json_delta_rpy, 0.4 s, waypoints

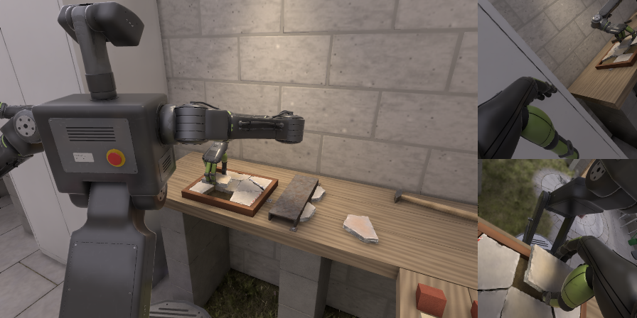R 286 -232 100, -1 -1 -100, -90 44 1, 58, tips 14 11 125, 23 84 125, 6 85 125, -10 43 56, -22 42 51. L 300 439 283, 28 -38 -88, -51 72 -47, 96, tips 15 12 123, 21 -106 124, 4 -106 125, -13 -107 122, -28 -104 102. Base. Camera -665 -415 603, 91 10 -41, 10 -100 -2

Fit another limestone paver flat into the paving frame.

{"right": {"position": {"x": -3.4, "y": 2.1, "z": -31.5}, "rotation": {"roll": 0.2, "pitch": 0.1, "yaw": 2.2}, "grip": 0.46, "thumb": {"thumb_x": 3.2, "thumb_y": 41.0, "thumb_z": -10.9}, "index": {"index_x": -1.3, "index_y": -21.0, "index_z": -3.1}, "middle": {"middle_x": -0.3, "middle_y": -22.2, "middle_z": -5.3}, "ring": {"ring_x": -0.2, "ring_y": -0.2, "ring_z": 0.1}, "little": {"little_x": 0.5, "little_y": -0.4, "little_z": 0.4}}, "left": {"position": {"x": 0.2, "y": -0.2, "z": 0.1}}}
